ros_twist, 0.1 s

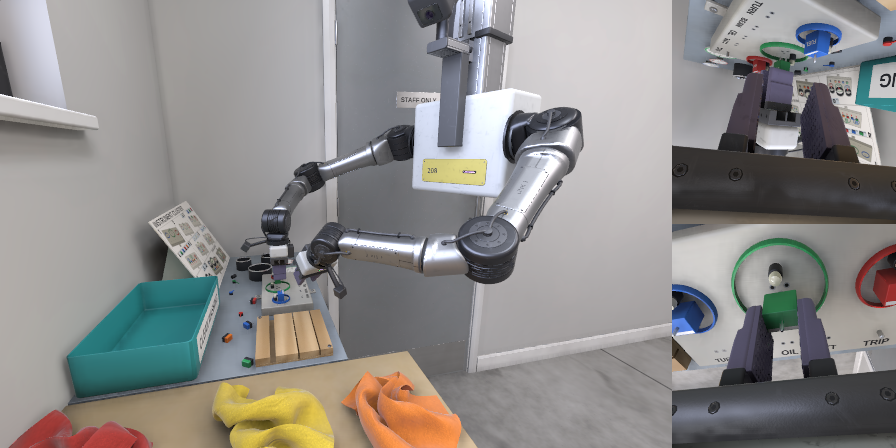R 509 -313 923, 0 0 -100, -40 -92 0, 23. L 507 -151 971, -1 -71 -71, 100 -1 0, 33. Base. Camera 900 532 1292, -58 -79 -22, -81 59 -1

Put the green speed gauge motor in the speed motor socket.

right_twist: {linear: {x: -0.001, y: 0.010, z: -0.016}, angular: {x: 0.00, y: 0.00, z: 0.00}}
right_gripper: {position: 0.000}
left_twist: {linear: {x: 0.000, y: 0.000, z: 0.000}, angular: {x: 0.00, y: 0.00, z: 0.00}}
left_gripper: {position: 0.033}
cmd_vel: {linear: {x: 0.000, y: 0.000}, angular: {z: 0.00}}
